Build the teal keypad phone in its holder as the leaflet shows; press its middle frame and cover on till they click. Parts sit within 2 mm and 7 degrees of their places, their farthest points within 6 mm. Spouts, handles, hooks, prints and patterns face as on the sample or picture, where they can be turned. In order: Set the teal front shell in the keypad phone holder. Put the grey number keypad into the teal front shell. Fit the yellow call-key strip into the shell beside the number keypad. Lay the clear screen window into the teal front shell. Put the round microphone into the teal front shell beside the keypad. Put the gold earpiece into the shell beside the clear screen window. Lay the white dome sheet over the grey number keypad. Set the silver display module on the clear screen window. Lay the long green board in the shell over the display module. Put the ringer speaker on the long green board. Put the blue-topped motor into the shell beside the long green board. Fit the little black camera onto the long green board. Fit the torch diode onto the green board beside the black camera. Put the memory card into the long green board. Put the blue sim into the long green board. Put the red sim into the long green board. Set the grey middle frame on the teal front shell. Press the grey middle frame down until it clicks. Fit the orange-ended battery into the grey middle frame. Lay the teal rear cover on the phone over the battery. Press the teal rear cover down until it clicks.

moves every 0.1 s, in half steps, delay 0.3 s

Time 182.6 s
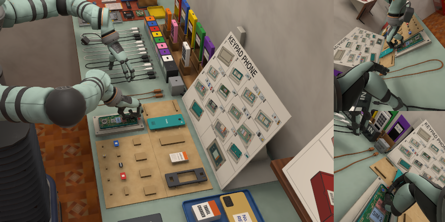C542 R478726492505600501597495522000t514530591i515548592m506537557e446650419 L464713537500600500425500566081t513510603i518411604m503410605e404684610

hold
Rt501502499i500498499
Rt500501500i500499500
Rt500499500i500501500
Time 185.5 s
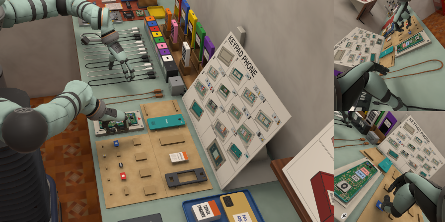C542 R467720464505600502598495518004t514527591i515552592m505537562e423647390 L464713537500600500425500566081t513510603i518411604m503410605e404684610

R483514463e475480494
R490514477498502502500
hold
hold
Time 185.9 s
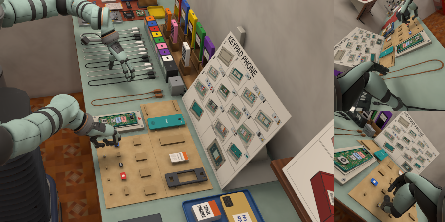C542 R461721452506600502598494517004t514527591i515552592m505537562e412645384 L464713537500600500425500566081t513510603i518411604m503410605e403684610

R498496500
hold
hold
hold
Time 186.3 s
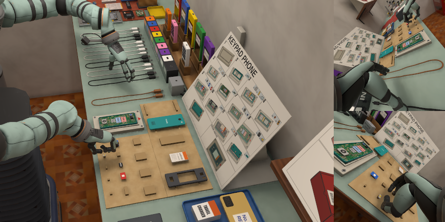C542 R461723450504600501599495516004t514527591i515552592m505537562e412645383 L465713537500600500425500566081t513510603i518411604m503410605e403684610

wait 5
R500482500
R500468500
R498476500
hold
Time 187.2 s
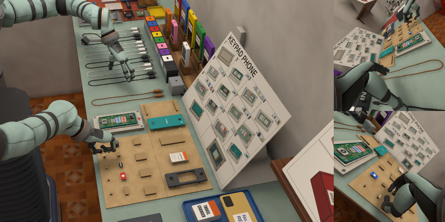C542 R461723450504600501599496516004t514527591i515552592m505537562e411645383 L464713537500600500425500566081t513510603i518411604m503410605e403684610

R498496500
hold
hold
hold
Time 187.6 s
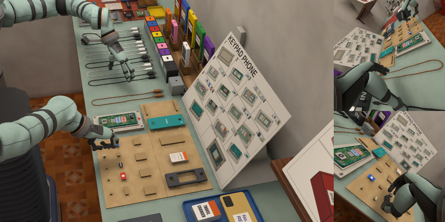C542 R461719450504600501599495516004t514527591i515552592m505537562e410646382 L465713537500600500425500566081t513510603i518411604m503410605e403684610

B496500500
B486500500
B477500500
B477500500
B487500500
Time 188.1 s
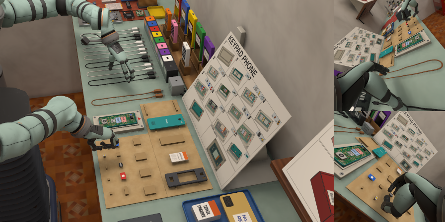C542 R460720449504600501599496516004t514527591i515552592m505537562e407646381 L463714537499600500425500566081t513510603i518411604m503410605e401684609

hold
hold
hold
hold
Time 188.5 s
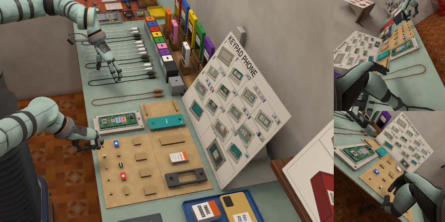C542 R451718447505600501599495516004t514527591i515552592m505537562e401646380 L455712534501600500425500566081t513510603i518411604m503410605e395684608

hold
hold
hold
hold
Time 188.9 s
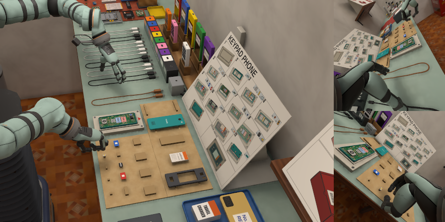C542 R453719448505600501599495516004t514527591i515552592m505537562e401646379 L456713535500600500425500566081t513510603i518411604m503410605e395684608

hold
R527510510500498498500 L531496509
R550520518500494498500e558480541 L558496515
R537516515e540494527 L543500512
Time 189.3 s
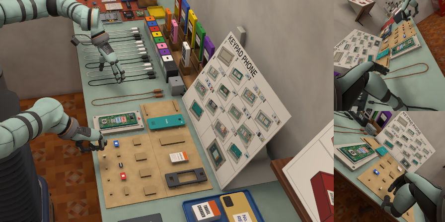C542 R453719448504600501599496516004t514527591i515552592m505537562e401646380 L456714535500600500425500566081t513510603i518411604m503410605e395684608

hold
R498496500
hold
hold
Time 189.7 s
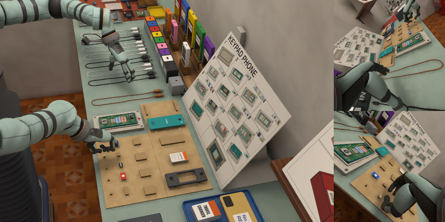C542 R461723450505600501598495518004t514527591i515552592m505537562e409644385 L465714537500600500425500566081t513510603i518411604m503410605e398684605

hold
L500500504
L500498504
hold
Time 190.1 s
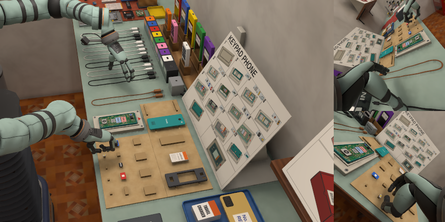C542 R460723450505600501598495518004t514527591i515552592m505537562e409644385 L465713537500600500425500566081t513510603i518411604m503410605e398684605

hold
hold
hold
hold
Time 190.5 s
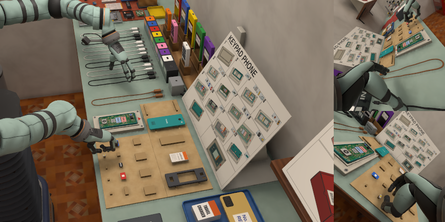C542 R460723450505600501598495518004t514527591i515552592m505537562e409644385 L465714537500600500425500566081t513510603i518411604m503410605e398684605

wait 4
R496496502
hold
hold
hold
R496508502500504500500
R497518506500506500500e525508514
R497518506e523514512
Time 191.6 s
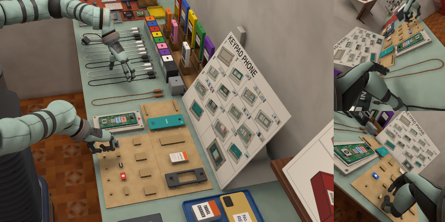C542 R460723450505600501598495518004t514527591i515552592m505537562e409644385 L465714537500600500425500566081t513510603i518411604m503410605e398684605

R496514502e515512507 L498498500
R498508500e510510505
R498504500e506508499
Re504504500
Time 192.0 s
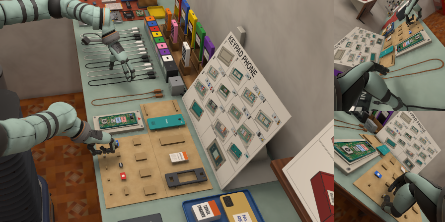C542 R460727451505600501599495516004t514527591i515552592m505537562e413646387 L465714537500600500425500566081t513510603i518411604m503410605e398684605

hold
hold
Rt501505500i501494500
hold
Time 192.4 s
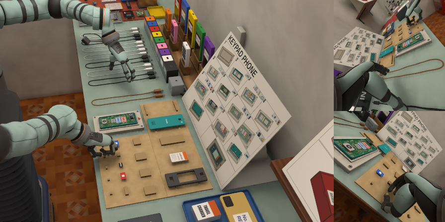C542 R460728451505600501599495516004t514527591i515552592m505537562e413647386 L465714537500600500425500566081t513510603i518411604m503410605e398684605

Rt500505500i501494500
Rt500503500i501494499
Rt500501498i500497497m500500499
R498498500i500497497m500500498
Rm501500497
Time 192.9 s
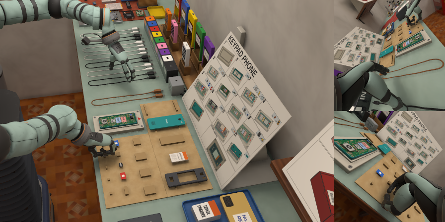C542 R460728451505600501599495516000t515530591i516547593m505537562e413647386 L465714537500600500425500566081t513510603i518411604m503410605e398684605

hold
Ri500498499m500500497
hold
hold
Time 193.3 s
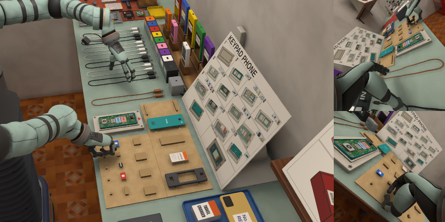C542 R460728451505600501599495516000t514529591i516546592m505537560e413647386 L465714537500600500425500566081t513510603i518411604m503410605e398684605

R498494500
R498490500
R498482500
R498476504e495502494
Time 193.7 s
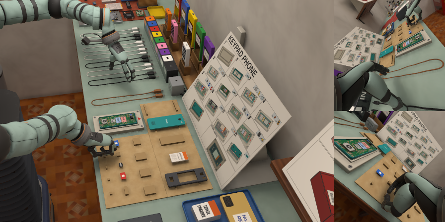C542 R460728451505600501599495516000t514529590i516546592m505537558e413647386 L465714537500600500425500566081t513510603i518411604m503410605e398684605

R506466520
R517462535
R531474557
R541488577
